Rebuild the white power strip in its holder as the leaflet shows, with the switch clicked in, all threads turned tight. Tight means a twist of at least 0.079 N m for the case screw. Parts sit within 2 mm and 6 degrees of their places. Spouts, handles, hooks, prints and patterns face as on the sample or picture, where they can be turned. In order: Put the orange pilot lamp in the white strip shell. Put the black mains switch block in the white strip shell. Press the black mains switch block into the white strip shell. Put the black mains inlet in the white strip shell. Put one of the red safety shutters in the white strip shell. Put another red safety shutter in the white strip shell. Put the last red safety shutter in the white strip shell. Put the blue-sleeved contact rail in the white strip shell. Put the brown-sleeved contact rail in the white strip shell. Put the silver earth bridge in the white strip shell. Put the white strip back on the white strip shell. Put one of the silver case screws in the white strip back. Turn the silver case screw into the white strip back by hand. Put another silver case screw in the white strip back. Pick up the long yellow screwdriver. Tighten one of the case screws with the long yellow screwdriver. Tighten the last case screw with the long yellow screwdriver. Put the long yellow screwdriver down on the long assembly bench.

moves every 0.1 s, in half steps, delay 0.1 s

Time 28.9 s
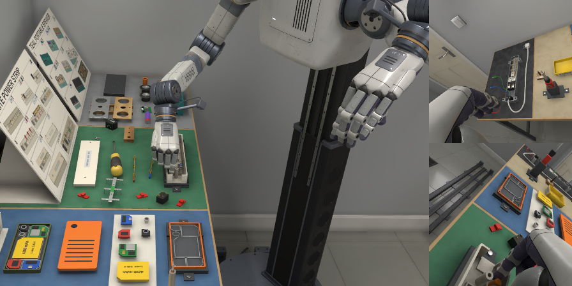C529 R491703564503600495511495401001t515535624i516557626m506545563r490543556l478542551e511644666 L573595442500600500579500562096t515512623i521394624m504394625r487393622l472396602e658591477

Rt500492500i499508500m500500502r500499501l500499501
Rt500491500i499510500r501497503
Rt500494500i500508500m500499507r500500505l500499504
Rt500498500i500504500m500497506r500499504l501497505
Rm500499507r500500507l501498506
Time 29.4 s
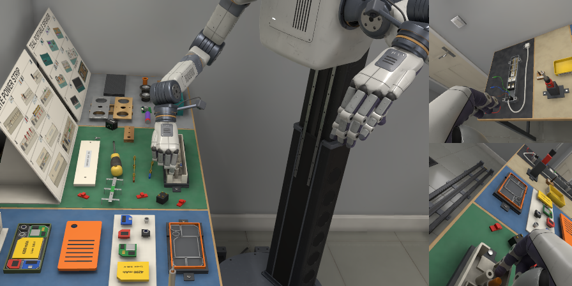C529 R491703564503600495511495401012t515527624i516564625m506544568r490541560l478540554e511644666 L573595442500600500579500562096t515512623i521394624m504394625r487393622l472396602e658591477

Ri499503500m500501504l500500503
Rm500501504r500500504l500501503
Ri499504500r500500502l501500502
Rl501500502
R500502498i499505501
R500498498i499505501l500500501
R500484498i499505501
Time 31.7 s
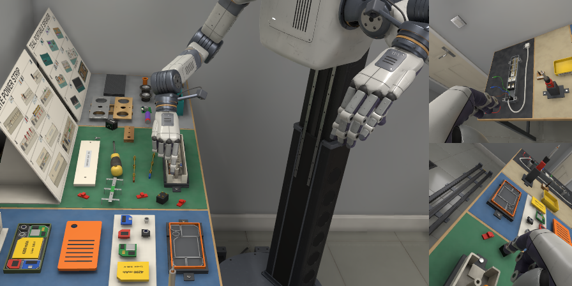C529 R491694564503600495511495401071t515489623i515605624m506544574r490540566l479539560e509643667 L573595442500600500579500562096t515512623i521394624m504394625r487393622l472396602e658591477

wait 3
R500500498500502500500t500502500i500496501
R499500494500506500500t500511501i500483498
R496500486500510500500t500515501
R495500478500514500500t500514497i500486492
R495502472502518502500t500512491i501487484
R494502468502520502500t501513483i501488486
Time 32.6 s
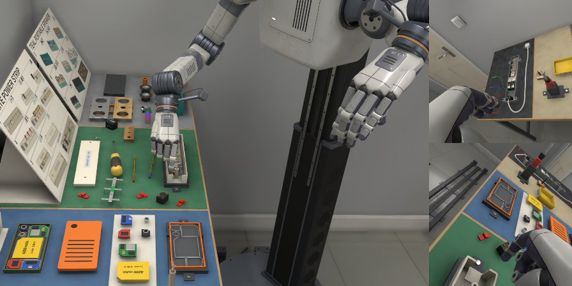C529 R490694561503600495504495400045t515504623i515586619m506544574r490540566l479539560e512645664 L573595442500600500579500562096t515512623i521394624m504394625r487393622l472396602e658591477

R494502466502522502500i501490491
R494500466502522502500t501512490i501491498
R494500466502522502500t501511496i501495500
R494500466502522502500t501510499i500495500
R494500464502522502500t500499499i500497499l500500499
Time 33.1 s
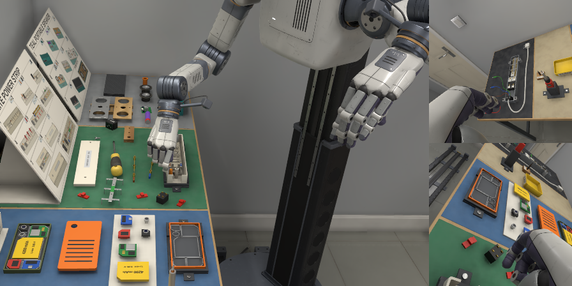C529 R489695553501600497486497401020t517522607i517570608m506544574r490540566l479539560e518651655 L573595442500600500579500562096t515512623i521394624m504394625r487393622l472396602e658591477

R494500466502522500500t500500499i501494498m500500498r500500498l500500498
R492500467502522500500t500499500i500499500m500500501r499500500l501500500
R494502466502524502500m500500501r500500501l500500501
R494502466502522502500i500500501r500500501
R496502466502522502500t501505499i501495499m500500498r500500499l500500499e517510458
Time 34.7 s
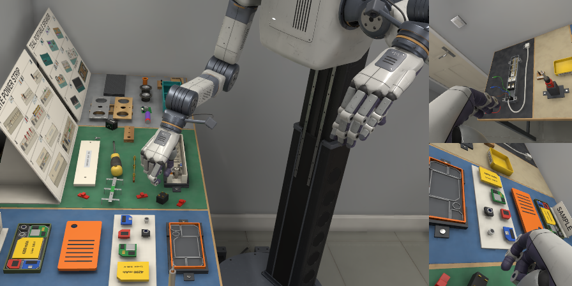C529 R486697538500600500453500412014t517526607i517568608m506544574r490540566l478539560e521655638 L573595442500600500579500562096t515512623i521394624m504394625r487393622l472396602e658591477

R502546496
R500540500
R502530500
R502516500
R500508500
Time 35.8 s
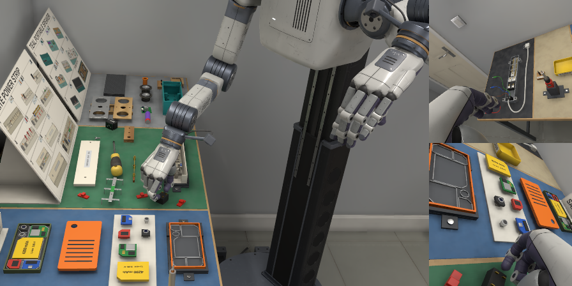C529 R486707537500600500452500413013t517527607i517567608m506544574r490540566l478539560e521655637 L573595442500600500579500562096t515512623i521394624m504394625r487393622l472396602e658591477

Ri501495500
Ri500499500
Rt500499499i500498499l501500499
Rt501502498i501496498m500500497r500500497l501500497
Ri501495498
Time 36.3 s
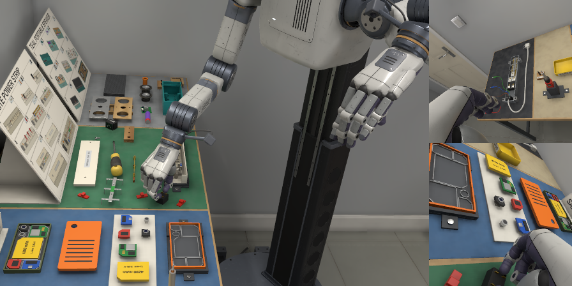C529 R486707537500600500452500413006t517531606i518561607m506543574r490540566l479539559e521655637 L573595442500600500579500562096t515512623i521394624m504394625r487393622l472396602e658591477

Rt500503500i500496500m500500501r500500501l500500501
Rt500501500i499500500m500500502r500500502l500500502
Rt500503499i500498499m500501500r500501500l500501500
Rm500500497r500500497l501500497
Rt500504498i501496498
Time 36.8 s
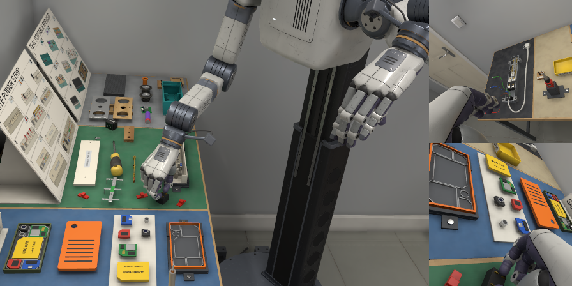C529 R486706537500600500452500412005t518532606i518560608m506544572r490541564l479540558e521655637 L573595442500600500579500562096t515512623i521394624m504394625r487393622l472396602e658591477

Rm500500497r500500497l500500498
Rm500500497r500500497l500500498
Rm500500497l500500498
Rt500503499m500500497r500500497l501501498
hold
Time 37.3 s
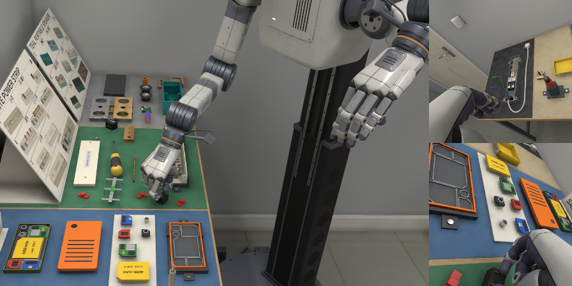C529 R486706537500600500452500413004t518533606i518560608m506544567r490540560l479540554e521655637 L573595442500600500579500562096t515512623i521394624m504394625r487393622l472396602e658591477

Rm500500497r500501498l500501498
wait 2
R500486500m500501499r499501499l500501499
R500468500
R500446500
R500440504500504500500
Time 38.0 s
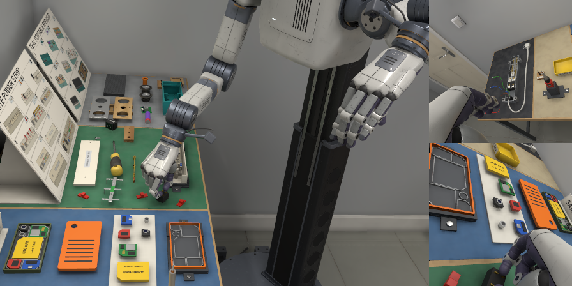C529 R486703537500600501452500413005t518532607i518560607m506545564r490541558l478542552e521655637 L573595442500600500579500562096t515512623i521394624m504394625r487393622l472396602e658591477

R504452518500512500500
R506476534500524500500
R510494555500538500500e537500540
R513500573500550500500e550498549
R516502587500560500500e553496556
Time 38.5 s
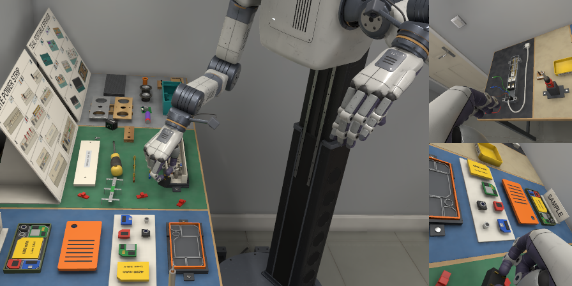C529 R487695543500600500439500420005t518532607i518560607m506545564r490542558l478542552e526655641 L573595442500600500579500562096t515512623i521394624m504394625r487393622l472396602e658591477

R517500593500566500500e562496551
R517500595502566500500e566492545
R515500593502564500500e553490542
R514502585502558500500e548490535
R513502573502552500500e547490525
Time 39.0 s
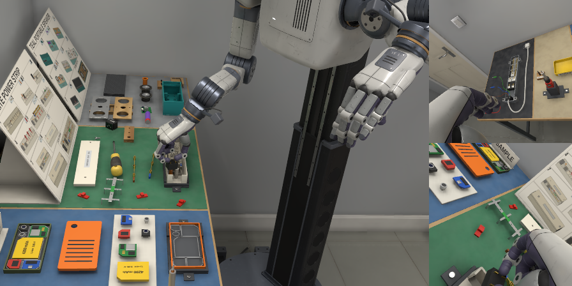C529 R491695567500600500406500466005t518532607i518560607m506545564r490542558l478542552e541653656 L573595442500600500579500562096t515512623i521394624m504394625r487393622l472396602e658591477

R508500551502538500500e536492514
R506500534500524500500e515494510
Re501498508
R501502506502504500500
R500500500
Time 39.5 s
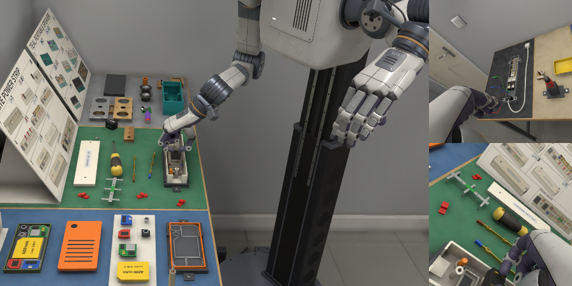C529 R493695576500600500401500489005t518532607i518560607m506545564r490542558l478542552e546652658 L573595442500600500579500562096t515512623i521394624m504394625r487393622l472396602e658591477

hold
hold
hold
R502500496502500502500e490502497
R503500490504500504500e479506490
R504500481511502505500e467510476
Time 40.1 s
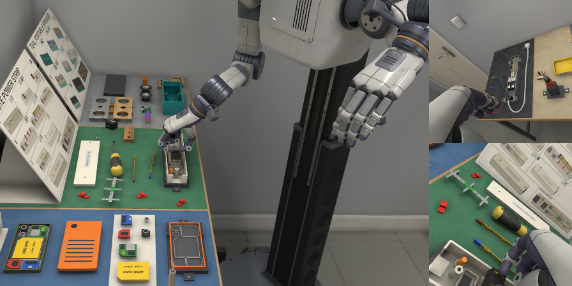C529 R493695576500600501401500489005t518532607i518560607m506545564r490542558l478542552e544652657 L573595442500600500579500562096t515512623i521394624m504394625r487393622l472396602e658591477

R503500475517502506500e461512462
R503504473517504506500e463512458
R503512477515502504500e472510463
R504520485e485506476
R501524494504500502500
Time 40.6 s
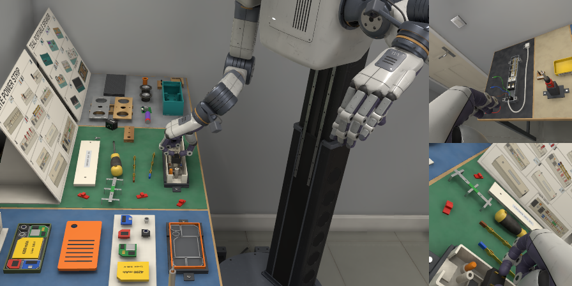C529 R494696572496599512400497491005t518532607i518560607m506545564r490542558l478542552e538654650 L573595442500600500579500562096t515512623i521394624m504394625r487393622l472396602e658591477

R500524500
R500520500
R500516500
R500510498
R500508500
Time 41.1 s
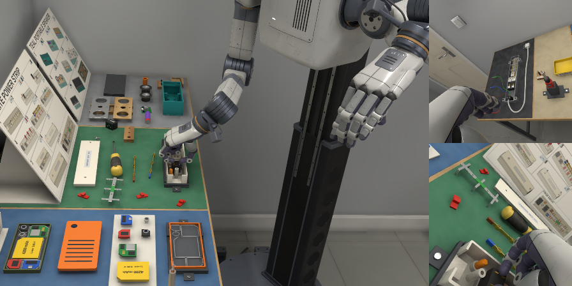C529 R494701571495599514400496491005t518532607i518560607m506545564r490542558l478542552e537655649 L573595442500600500579500562096t515512623i521394624m504394625r487393622l472396602e658591477

R500508500
hold
R500504500
R502502498e490500501
Re484500502
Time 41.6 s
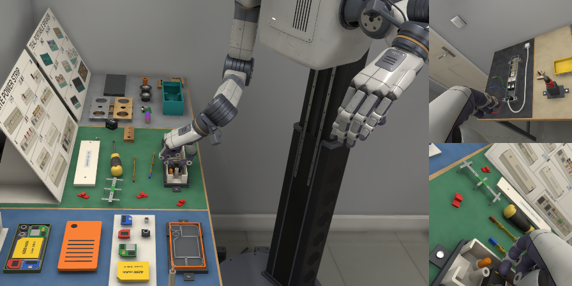C529 R494703571495599514400496491005t518532607i518560607m506545564r490542558l478542552e537655649 L573595442500600500579500562096t515512623i521394624m504394625r487393622l472396602e658591477

R500500500496500496500
R500502502489500493500
R498502504487500493500
R498502504489500495500
R498500502494500497500
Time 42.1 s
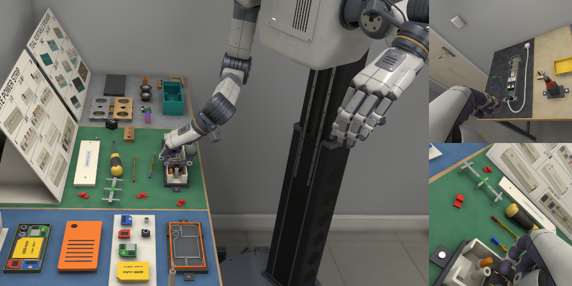C529 R494703570498600508400499491005t518532607i518560607m506545564r490542558l478542552e536654651 L573595442500600500579500562096t515512623i521394624m504394625r487393622l472396602e658591477

hold
hold
hold
Rt500502499i500498500
Rt501500500i500499500
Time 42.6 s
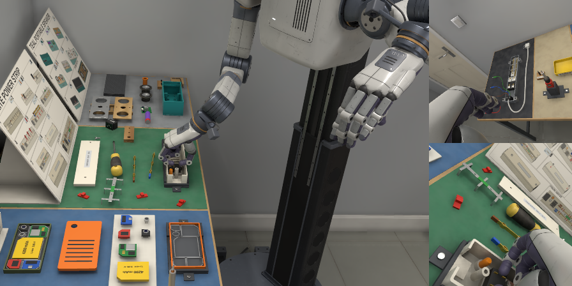C529 R494703571500600506400500491005t517532607i518560607m506545564r490542558l478542552e536654653 L573595442500600500579500562096t515512623i521394624m504394625r487393622l472396602e658591477

Rt500498500i500502500
Rt500497500i500503499
hold
Ri500503500m500500502r500500502l500499501
hold
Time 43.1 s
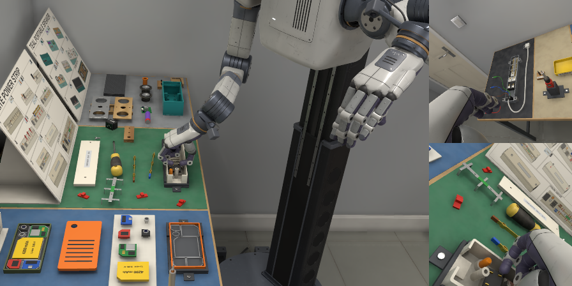C529 R494703571500600506400500491008t518530606i518563607m506545564r490542558l478542552e536654653 L573595442500600500579500562096t515512623i521394624m504394625r487393622l472396602e658591477

hold
R500494500
R500486500
R500470500m500499502r500499501l501500502
R500454500i499500500m500499505r500498503l501499504e494500499
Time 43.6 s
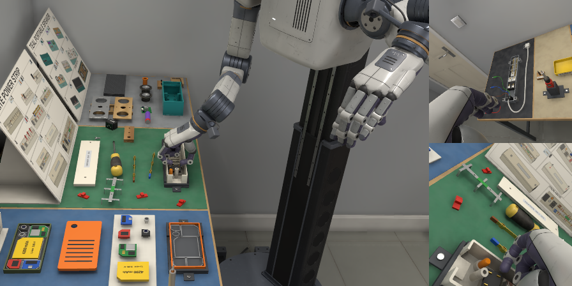C529 R494701571500600506400500491010t518530607i518564607m506545566r490541560l478541553e536654653 L573595442500600500579500562096t515512623i521394624m504394625r487393622l472396602e658591477

R500454500m500500505r500499505e492500499
R500474500m500500505l500499504
Rm500500504r500501503
Rm500500502r500500502
Rm500500502l501500501
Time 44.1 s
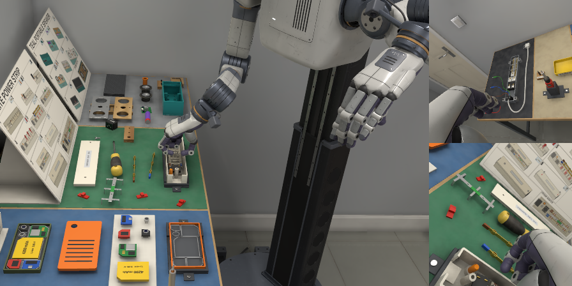C529 R494695571500600506400500491009t518530607i518564607m506544573r490540565l478539559e535654652 L573595442500600500579500562096t515512623i521394624m504394625r487393622l472396602e658591477

Ri500500501
Rt512507502i499506505m500500505r500500502
Rt535523499i497530511m498511532r500500517l500498505
Rt546541489i504563500m496554551r497527548l497506528
Rt537553475i507565489m498598531r492578547l488539544
Rt509555467i509544484m500599497r493599518l479577525
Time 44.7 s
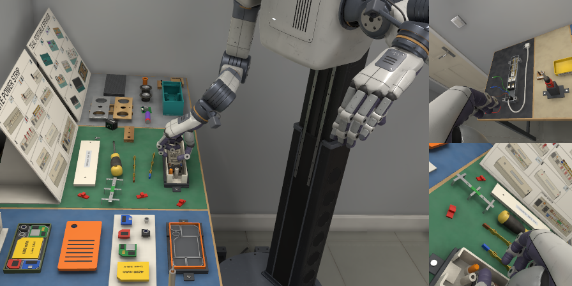C529 R494695571500600506400500491018t558556605i517609617m503569619r489547600l482540576e535654652 L573595442500600500579500562096t515512623i521394624m504394625r487393622l472396602e658591477

Rt491539474i507518488m502562476r496578489l482577500
Rt488520486i504507494m501513491l494545487
Rt497500501i499494506m500493505r500510491l500509494
Rt497485510i492464523m499453521r501481512l500495503
Rt489471514i491428527m500412500r504429513l506460513
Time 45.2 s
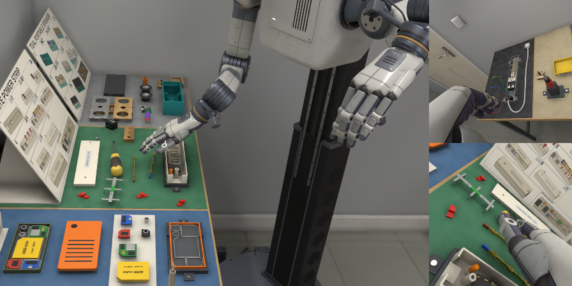C529 R494695571500600506400500491023t559601576i525636605m504643612r483641602l459616592e535654652 L573595442500600500579500562096t515512623i521394624m504394625r487393622l472396602e658591477

Rt476459509i495419515m502410468r507403481l515429492
Rt469456497i499444502m503440452r506423454l517431467
Ri501476497m502480465r504467451l519463457
Rt485482494i500494499l509493475
Rt494495497i500498500m500499494l501499492
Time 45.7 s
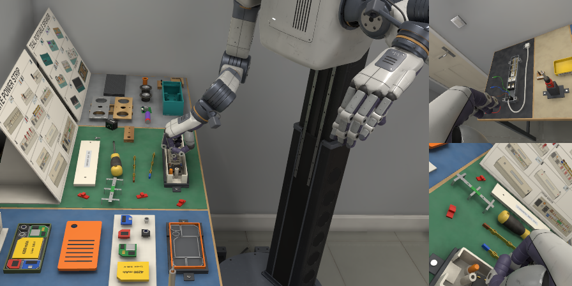C529 R494695571500600506400500491000t528548584i517551626m506544579r490540571l478539565e535654652 L573595442500600500579500562096t515512623i521394624m504394625r487393622l472396602e658591477

Rt497498498m500500496r500500497l501500496
R500500500500494502500t497499499l500500497
R500500500498486502500t498498499
R500500502498472504500
R500498502497460506500t499500500
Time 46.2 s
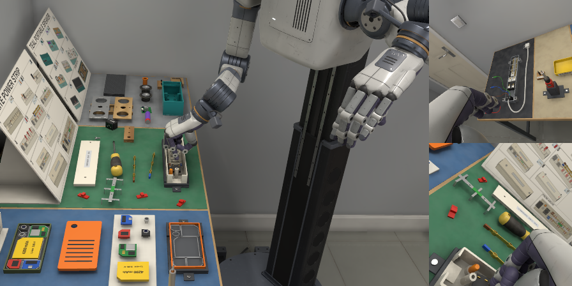C529 R494695571498600505401499486000t522544580i517547624m506544575r490540566l478539560e533653655 L573595442500600500579500562096t515512623i521394624m504394625r487393622l472396602e658591477

R500498504495446509500
R500500504493440509500e438460574
R500500504491434509500
R500500502491434509500
R498500504489434507500
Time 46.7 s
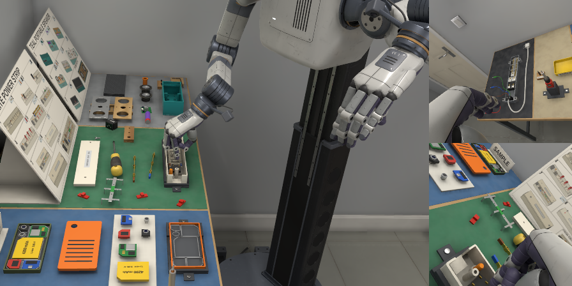C529 R494694571490599498419490442000t521544581i518547624m506544575r490540566l478539560e519643672 L573595442500600500579500562096t515512623i521394624m504394625r487393622l472396602e658591478

R498500504489436505500
R498500504489434505500
R498500504488434503500e409428533
R496500504486434502500
R494500503486434500500
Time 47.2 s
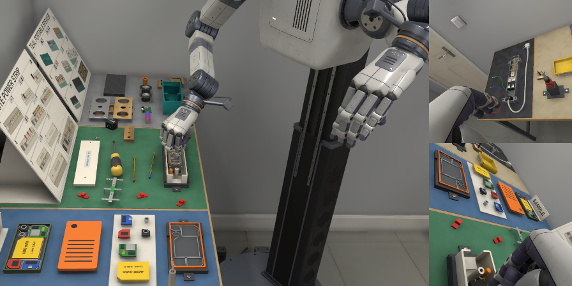C529 R494694571490598483461481410000t521544581i518547624m506544575r490540566l478539560e498627682 L573595442500600500579500562096t515512623i521394624m504394625r487393622l472396602e658591477

R494500503488438499500
R494502503488442499500
R494510503492454497500
R494518501494468497500
R496522500496482498500
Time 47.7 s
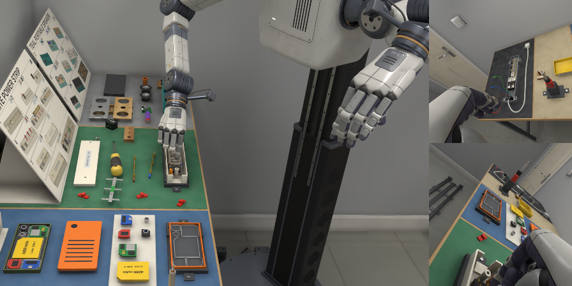C529 R493695572501596472505472404000t521544581i518547624m506544575r490540566l478539560e480613677 L573595442500600500579500562096t515512623i521394624m504394625r487393622l472396602e658591477

R500520500
R502512500
hold
hold
R500500500
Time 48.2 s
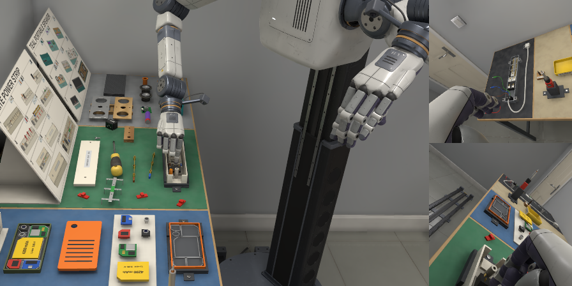C529 R493699572503596471510470405000t521544581i518547624m506544575r490540566l478539560e479614676 L573595442500600500579500562096t515512623i521394624m504394625r487393622l472396602e658591477

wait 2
R500502500
hold
R500504500
hold
R500504500
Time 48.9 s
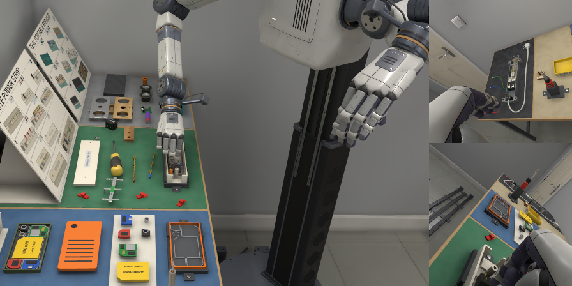C529 R493699572503596471510470405000t521544581i518547624m506544575r490540566l478539560e479614676 L573595442500600500579500562096t515512623i521394624m504394625r487393622l472396602e658591477

hold
R500504502
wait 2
R500502502
R500502504i499502501
hold
R498504504
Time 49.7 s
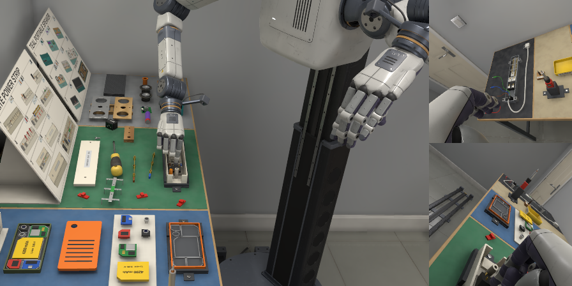C529 R493699572503595470510470405000t521544581i517548625m506544575r490540566l478539560e479614676 L573595442500600500579500562096t515512623i521394624m504394625r487393622l472396602e658591477

R498504504
R499502506i500499500
hold
R498502504i500498499
R498502504i500497499
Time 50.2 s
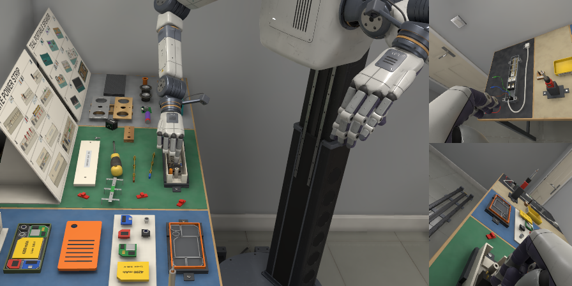C529 R493699573503595470510470405000t521544581i517550625m506544575r490540566l478539560e479614677 L573595442500600500579500562096t515512623i521394624m504394625r487393622l472396602e658591477

hold
R499504506i500499500
Ri500498499
R499504506
R498502504
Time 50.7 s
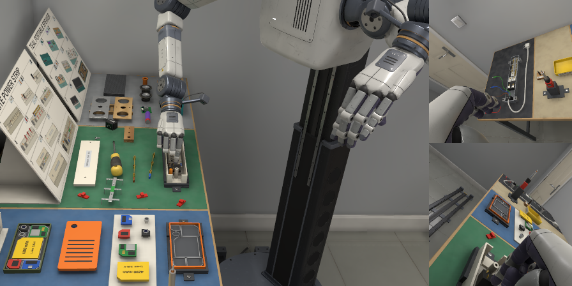C529 R493699573503595470510470405000t521544581i517552626m506544575r490540566l478539560e479613677 L573595442500600500579500562096t515512623i521394624m504394625r487393622l472396602e658591477

Ri501494498
hold
Ri501493498
hold
Ri501493498
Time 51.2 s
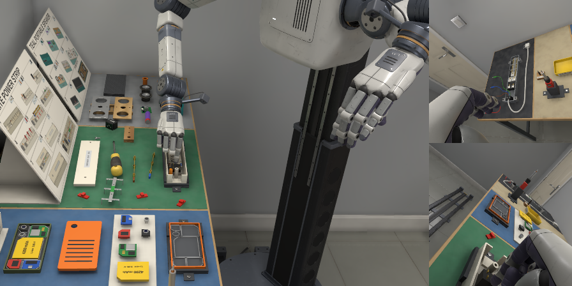C529 R493699574503595470510470405000t521544581i517550625m506544575r490540566l478539560e479613677 L573595442500600500579500562096t515512623i521394624m504394625r487393622l472396602e658591477

hold
Ri501494498
R498498502504500502500
R498484504512500501500
R500468502520500502500i500501500
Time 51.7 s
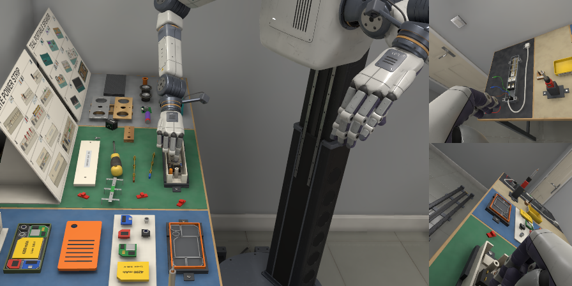C529 R493698574503596473510473404000t521544581i518544623m506544575r490540566l478539560e478612677 L573595442500600500579500562096t515512623i521394624m504394625r487393622l472396602e658591477

R499472506535500504500i500502501
R501484508541500503500
R499494508537498504500
R501498506524498501500i499502501
hold
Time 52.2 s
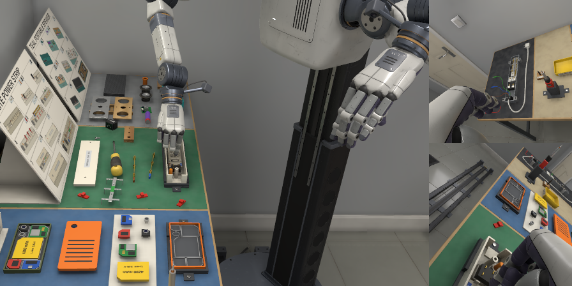C529 R493694577500600499511499401000t521544581i518546624m506544575r490540566l478539560e468603669 L573595442500600500579500562096t515512623i521394624m504394625r487393622l472396602e658591477

hold
R502500500500500500500
R500500500
hold
R500500498498504500500
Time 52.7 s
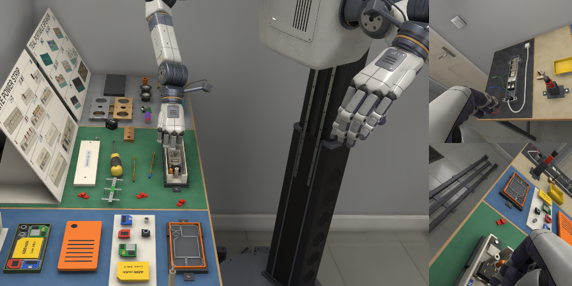C529 R493694577500600501511501401000t521544581i517548624m506544575r490540566l478539560e468603668 L573595442500600500579500562096t515512623i521394624m504394625r487393622l472396602e658591477

R502500496494510501500
R503500494488518499500
R503502490480528500500
R502504486474538501500e557550542
R504506483470544503500e576564544
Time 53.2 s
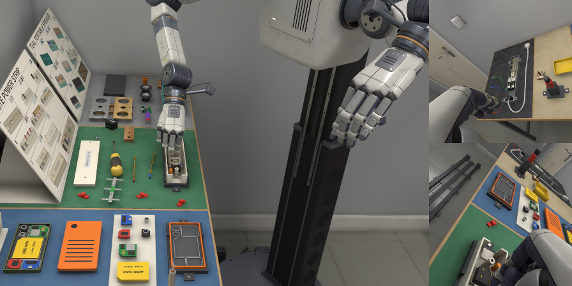C529 R493694575499599489494489401000t521544581i517548624m506544575r490540566l478539560e475610674 L573595442500600500579500562096t515512623i521394624m504394625r487393622l472396602e658591477

R504516483470542505500e583570537
R505530487475536507500e588574526
R503532492484524504500e568558514
R502524496490514503500e547536507
R498516496e522518501
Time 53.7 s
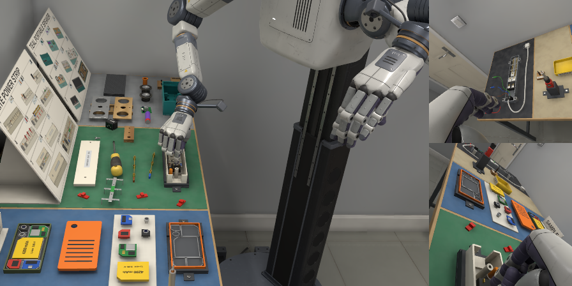C529 R494699571492596473470472409000t521544581i517548624m506544575r490540566l478539560e492624680 L573595442500600500579500562096t515512623i521394624m504394625r487393622l472396602e658591477

R500514500
R500514500i500499500
R500520502
R500524502i500501500
R500528502i500501500
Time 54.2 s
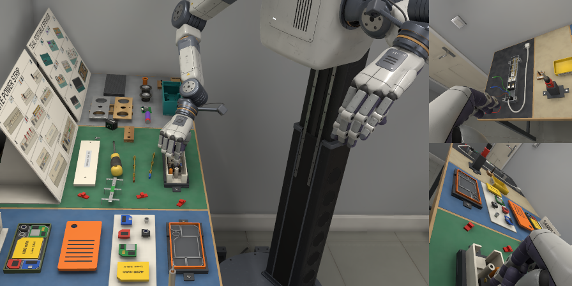C529 R494700571490595471469470410000t521544581i517547624m506544575r490540566l478539560e493625680 L573594442500600500579500562096t515512623i521394624m504394625r487393622l472396602e658591477

R500532504i500502501
R500534504
R500536504i500502501
R500538504i500502501
Ri499503501
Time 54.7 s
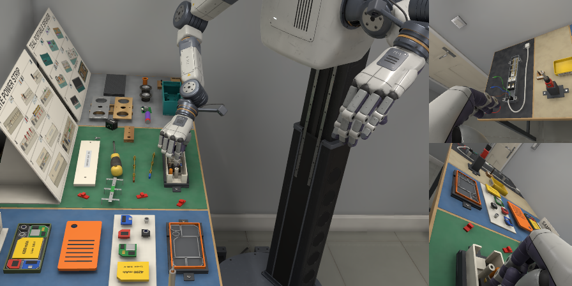C529 R494700570490595470470468410000t521544581i517546624m506544575r490540566l478539560e494626680 L574594443500600500579500562096t515512623i521394624m504394625r487393622l472396602e658591478

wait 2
R498540504
Ri499504501
R500544504
R500548504
Ri499503501
R500548504
hold
